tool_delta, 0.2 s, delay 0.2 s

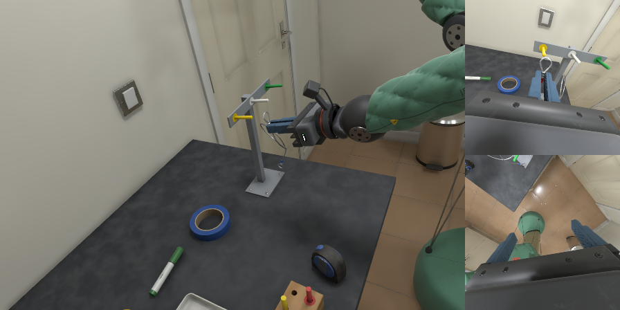R 196 139 931, 0 100 0, -38 0 93, 110. L 20 386 637, -79 26 56, 58 0 81, 8. Camera 661, -11 57 81, 98 19 0

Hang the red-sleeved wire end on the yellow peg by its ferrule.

R501499500500500500500 L502499518508514498493
